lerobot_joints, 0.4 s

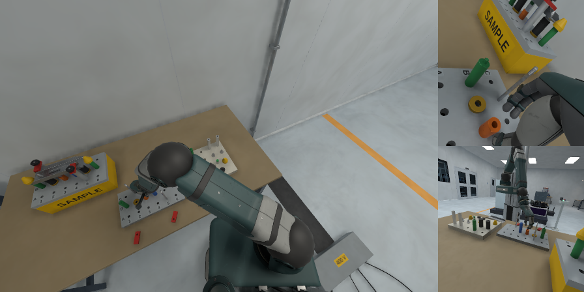R joints -65 57 96 -12 4, 303 567 85, -2 4 -100, 47 88 2, 33, tips 15 23 124, 23 71 126, 6 71 125. Torso joints 776. Base. Head 0 54. Camera 13 174 898, 59 0 -81, 0 -100 0
{"j1.pos": -65.2, "j2.pos": 57.2, "j3.pos": 96.3, "j4.pos": -11.9, "j5.pos": 3.6, "grip.pos": 35, "thumb_x.pos": 14.7, "thumb_y.pos": 22.9, "thumb_z.pos": 124.1, "index_x.pos": 23.5, "index_y.pos": 71.2, "index_z.pos": 125.5, "middle_x.pos": 6.2, "middle_y.pos": 71.1, "middle_z.pos": 125.0, "t1.pos": 775.5, "forward.pos": 0.0, "left.pos": 0.0, "turn_left.pos": 0.0, "pan.pos": 0.0, "tilt.pos": 53.9}

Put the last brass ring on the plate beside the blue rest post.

{"j1.pos": -62.1, "j2.pos": 50.4, "j3.pos": 103.3, "j4.pos": -11.7, "j5.pos": 4.8, "grip.pos": 35, "thumb_x.pos": 14.8, "thumb_y.pos": 22.3, "thumb_z.pos": 124.1, "index_x.pos": 23.7, "index_y.pos": 71.6, "index_z.pos": 125.5, "middle_x.pos": 6.2, "middle_y.pos": 71.9, "middle_z.pos": 125.0, "t1.pos": 775.4, "forward.pos": 0.0, "left.pos": 0.0, "turn_left.pos": 0.0, "pan.pos": 0.0, "tilt.pos": 53.9}
